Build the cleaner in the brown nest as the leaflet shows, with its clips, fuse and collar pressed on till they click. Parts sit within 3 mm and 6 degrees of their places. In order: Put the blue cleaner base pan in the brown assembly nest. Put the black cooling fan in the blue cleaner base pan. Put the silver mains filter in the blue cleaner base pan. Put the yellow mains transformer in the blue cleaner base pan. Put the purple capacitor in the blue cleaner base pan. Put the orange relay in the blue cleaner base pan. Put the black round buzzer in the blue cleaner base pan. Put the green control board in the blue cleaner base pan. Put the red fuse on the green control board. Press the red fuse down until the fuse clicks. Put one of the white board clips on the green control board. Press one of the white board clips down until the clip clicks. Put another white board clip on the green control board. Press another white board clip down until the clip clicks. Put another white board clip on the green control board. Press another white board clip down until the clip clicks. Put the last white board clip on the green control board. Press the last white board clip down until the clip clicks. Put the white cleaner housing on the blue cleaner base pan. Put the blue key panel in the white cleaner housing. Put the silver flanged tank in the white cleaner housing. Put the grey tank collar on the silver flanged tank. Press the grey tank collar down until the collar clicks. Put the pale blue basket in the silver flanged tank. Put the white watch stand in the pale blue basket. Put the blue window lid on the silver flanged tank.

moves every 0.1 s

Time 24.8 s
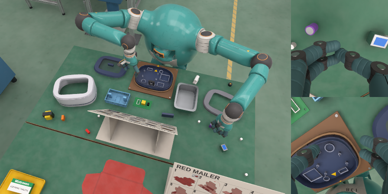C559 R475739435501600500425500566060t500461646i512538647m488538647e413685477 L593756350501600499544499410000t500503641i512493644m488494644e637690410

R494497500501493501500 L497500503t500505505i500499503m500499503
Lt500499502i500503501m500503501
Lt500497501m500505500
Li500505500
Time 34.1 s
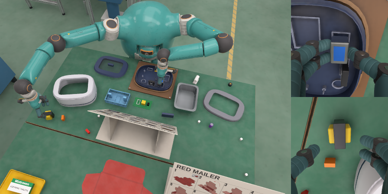C559 R358755378500600500482500598060t500461646i512538647m488538647e378700450 L521762433500600500474500403020t500519645i512481646m488481647e593683435

R499514499
hold
hold
hold
hold
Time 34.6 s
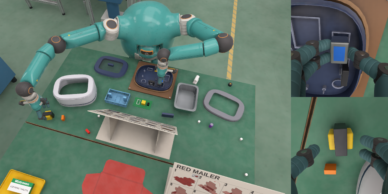C559 R357760378500600500483500598060t500461646i512538647m488538647e378701450 L521761433500600500475500403020t500519645i512481646m488481647e593683435

L499504498501501499500
L499508497503502498500
L499508498
L500507500
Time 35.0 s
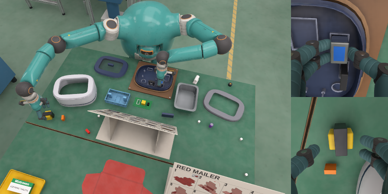C559 R357760378500600500483500598060t500461646i512538647m488538647e378701450 L521764432502600503473503404020t500519645i512481646m488481647e592685434

R500500500 L500506501
L500505500
hold
L500502500
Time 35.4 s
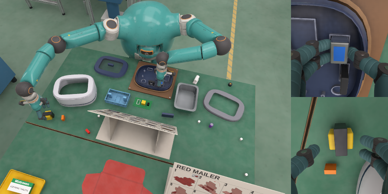C559 R357760378500600500483500598060t500461646i512538647m488538647e378701450 L521766432502600503473503404020t500519645i512481646m488481647e591686433

hold
hold
R499507501500501500500t500504500i500496500m500496500 L500500499t500486495i500511496m500513495
R499514502t500505500i500495500m500495500 L500499499t500495499i500504499m500504499
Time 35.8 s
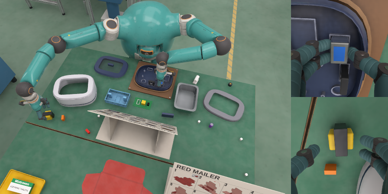C559 R357761378500600500483500599059t500461646i512538647m488538647e378701450 L521766432502600503473503404020t500519645i512481646m488481647e591686433

R499516502t500505500i500495500m500495500 L500498499t500501500i500499500m500499500
R499514500t500505500i500495500m500495500 L500497500499500500500t500502500i500498500m500498500
R500511500t500505500i500495500m500495500 L500495500t500503500i500497500m500497500
R500507500t500505500i500495500m500495500 L500492500
